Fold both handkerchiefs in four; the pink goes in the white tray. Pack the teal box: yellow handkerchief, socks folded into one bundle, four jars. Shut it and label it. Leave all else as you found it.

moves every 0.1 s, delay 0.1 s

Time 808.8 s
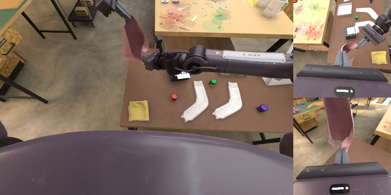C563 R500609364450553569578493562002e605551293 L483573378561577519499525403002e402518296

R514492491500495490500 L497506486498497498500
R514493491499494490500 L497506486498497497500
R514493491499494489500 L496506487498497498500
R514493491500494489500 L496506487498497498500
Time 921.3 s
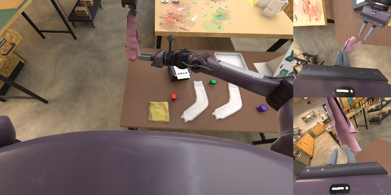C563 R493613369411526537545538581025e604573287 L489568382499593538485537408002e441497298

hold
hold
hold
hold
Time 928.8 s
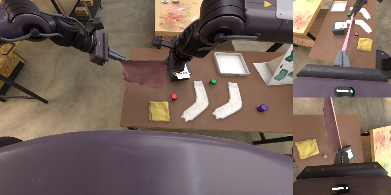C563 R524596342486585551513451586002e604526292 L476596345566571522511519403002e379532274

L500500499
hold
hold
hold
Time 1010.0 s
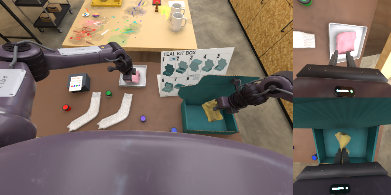C563 R592648308490599512599510501003e631550240 L475659372502593538506462592026e415562309

hold
hold
hold
R498499500
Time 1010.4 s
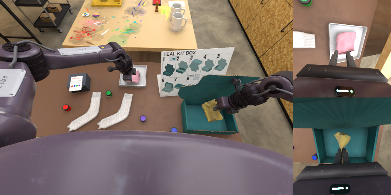C563 R592648308490599512599510501003e632550240 L475659372502593538506462592026e415562310

hold
hold
hold
hold
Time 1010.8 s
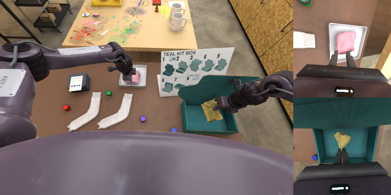C563 R592648308490599512600510501003e632550240 L475659372502593538506462592026e415562309

hold
hold
hold
hold
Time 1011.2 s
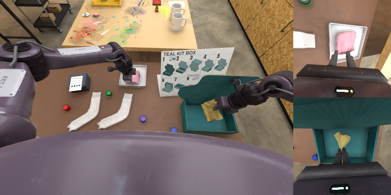C563 R592648308490599512599510501003e632550240 L475659372502593538506462592026e415562310

hold
hold
R495505499500500502500
R491511500
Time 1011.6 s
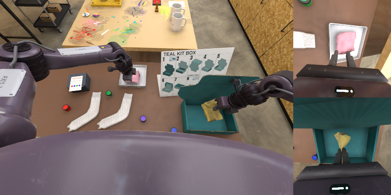C563 R591649308489599512599511501003e632550241 L475659372502593538506462592026e415562310

R490514501501500502500
R491513501501500502500
R497511500500500502500
R504510499
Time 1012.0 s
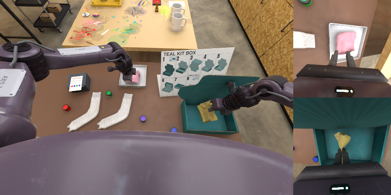C563 R588655309486598512599514501003e631552243 L475659372502593538506462592026e415562309

R507509498500500501500
R508509498
R509507498501500501500
R510506499
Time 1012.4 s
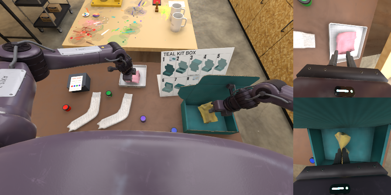C563 R592659309484598512599516501003e631552243 L475659372502593538506462592026e415562309

R511505498500500500500
R511505498
R512506498
R511506498
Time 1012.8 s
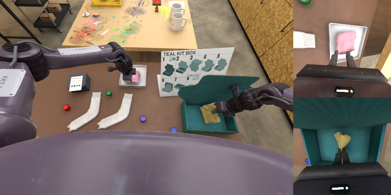C563 R598662308484598512599516501003e631552242 L475659372502593538506462592026e415562310

R511507499
R512508498500500499500
R512509498
R512510499
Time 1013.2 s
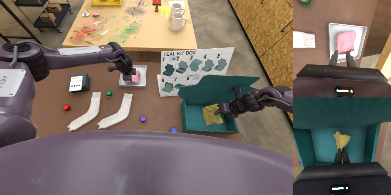C563 R603666308485598512599515501003e631553242 L475659372502593538506462592026e415562310

R511510499500500499500
R511509498
R510509498501500499500e500501507
R507509498 Le503497502
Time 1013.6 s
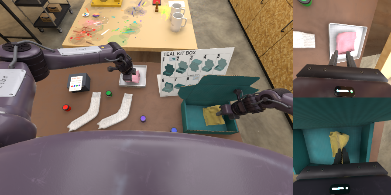C563 R608671307486598512599514501003e631553244 L475659372502593538506462592026e415562309

R506509500501500499500
R506510498
R506510498500500499500
R506510498
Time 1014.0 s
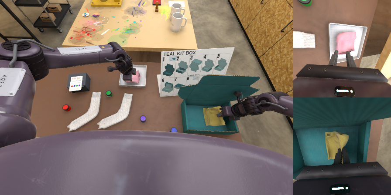C563 R611676307487598512599513501003e631554246 L475659372502593538506462592026e416561310

R507509499500500499500
R506508499
R503505499
hold
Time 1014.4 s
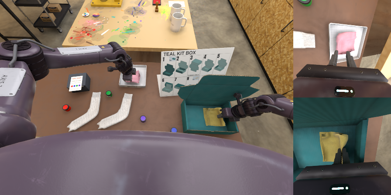C563 R614680307488598512599512501003e630556247 L475659372502593538506462592026e416561310

hold
hold
R499500499500500499500
R500501499500500498513
hold
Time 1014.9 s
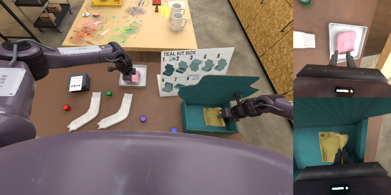C563 R614680307489599512599511501003e630556248 L475659372502593538506462592026e416561310

hold
hold
hold
hold
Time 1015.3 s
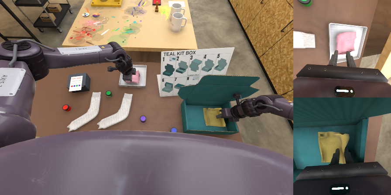C563 R614680307489599512599511501016e630556248 L475659372502593538506462592026e416561310

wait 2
R499493499500500499500
R499487499500500498500
R500484498500500497500
R499483497500500497504
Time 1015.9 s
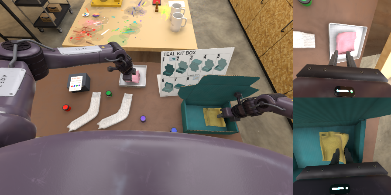C563 R614676307492599512600508501016e631554245 L475659372502593538506462592026e416561310

R495478497
R492472496501500500506
R490468495
R490467495501500500508
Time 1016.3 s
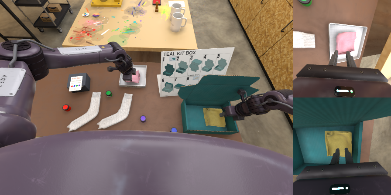C563 R612665305493599513600507501023e631550238 L475659372502593538506462592026e416561310

R490468495
R490471495
R493482497
hold
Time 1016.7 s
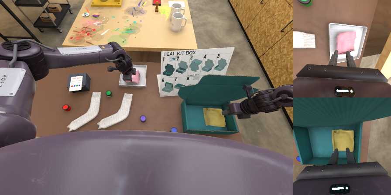C563 R608653304493599514600507501024e632547232 L475659372502593538506462592026e416561310

R499499500
hold
L500499496499501500503
L505498484497505502500
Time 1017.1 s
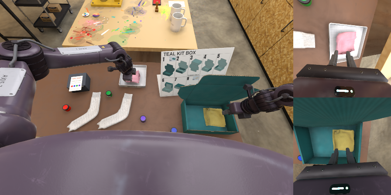C563 R608653304493599514600507501024e631547232 L475659372502593537506463593026e416561310

L511496471496509503507
L515495464495510503500
L515495464494510504510
L515496464494511504500
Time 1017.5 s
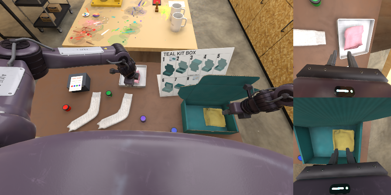C563 R608653304493599514600507501024e632547232 L481658358502595530521470593036e417560311

L515497464494512504500
L519499461495513504500e512499505
L523502457496515503500e517499506
L525503456496517503500
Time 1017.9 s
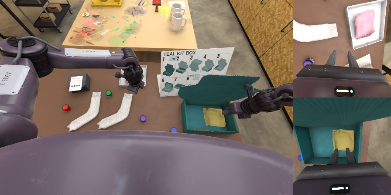C563 R608653304493599514600507501024e632547232 L490658341502597522542479588036e421560312

L526502456496517503503
L526503456496517503500
L525503456496517503504
L525503455496517502500
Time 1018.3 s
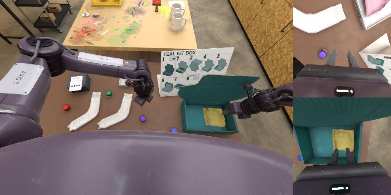C563 R608653304493599514600507501024e631548232 L501659322502599516564486575040e431562315

L526503456497516502500
L526503456497517503500e536505502
L526503456496517503500e538504500
L526503456496517503500e541499499
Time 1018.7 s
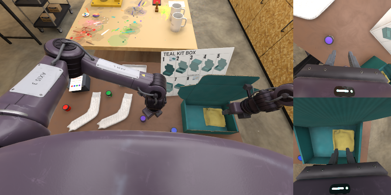C563 R608653304493599514600507501024e631548233 L513661303502599510582493557040e446565315

L523502459497515502503e542495497
L514501475498509501500e528495497
Le509498499
hold
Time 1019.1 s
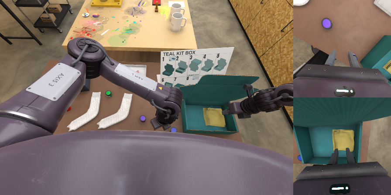C563 R608653305493599514600507501024e631548233 L519661292500600507590497544043e457563315

L497499500500500500500
L499499499
hold
hold
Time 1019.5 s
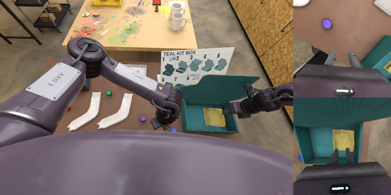C563 R608653304493599514600507501024e631548232 L520661292500600507590497544043e458563314

hold
hold
hold
hold
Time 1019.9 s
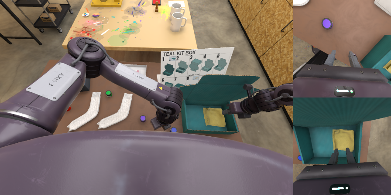C563 R608653304493599514600507501024e631548233 L520661292500600507590497544043e457563314

L498499500
hold
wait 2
B500502500
B500510500
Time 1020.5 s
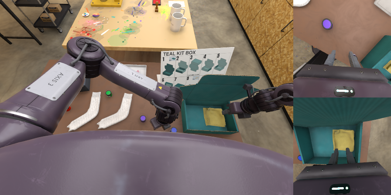C563 R608653304493599514600507501024e631548233 L519661292500600507590497544043e457563314

L498500499 B500520500
B500531499
B500540499
B500549499
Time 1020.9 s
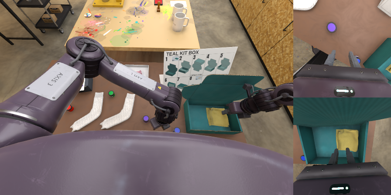C563 R606653304493599514600507501024e627548233 L518661292500600507590497544043e452563315

B501555500
B501560499
B500564499
B500566499
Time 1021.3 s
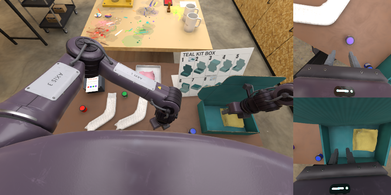C563 R607653304493599514600507501024e627548233 L519661292500600507590497544043e453563315

B500566499
B500565499
B500562499
B501557499
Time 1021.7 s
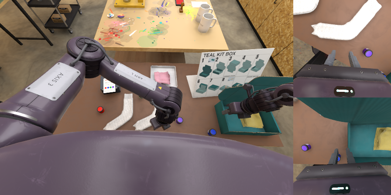C563 R608653304493599514600507501024e628548233 L519661292500600507590497544043e454563315

B501551499
B500543500
B500534500
B500524500
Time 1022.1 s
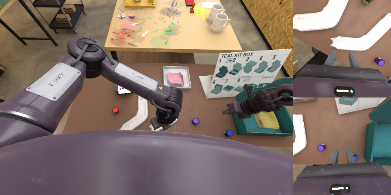C563 R609653304493599513600507501024e631547232 L520661292501600507590497544043e457563314

B500514499
hold
hold
hold
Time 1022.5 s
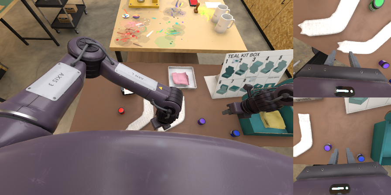C563 R609653304493599514600507501024e632548233 L520661292501600507590497544043e458563314

hold
hold
R486498505500493499500 L497501499
R476500510500486498504 L499503498500500499497
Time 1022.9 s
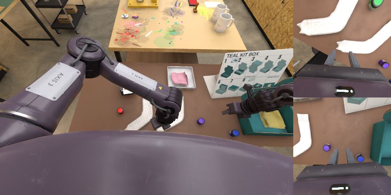C563 R607653305493599513600507502024e631548234 L519661292500600507590497544043e457563314

R473501512500484497500 L500505499499500499500
R473500513500484497506 L499505499
R473499512500483497500 L499504498499501500500
R473499512500483497500 L499504498
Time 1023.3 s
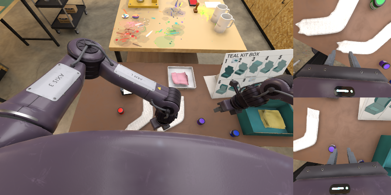C563 R596653310494599512596503527030e631551245 L519663292501600506590497544040e457564314

R473500512500484497500 L499504498
R473500512500484498504 L499504498500500499500
R473500512500484498500 L499504499499500499500
R473501513500484497500 L498504499499501499497
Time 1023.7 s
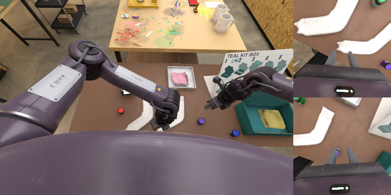C563 R584654316494599510587500550034e628555256 L519665291502600505590496544040e456565314

R476505515499483498500 L498504499499501499497
R481509516499483498500e486506532 L499504499
R483512517499483498500 L500504499500500500497
R483512518498483498500 L500504498
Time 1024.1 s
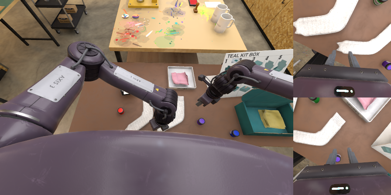C563 R575657323496600507571498571034e623558270 L519667291502600504590496543037e456566314

R483512516498483498500 L499504499
R483512517499482499503 L499504499499500499500
R483512517499482499500 L499504499
R483512517498483498500 L499505499
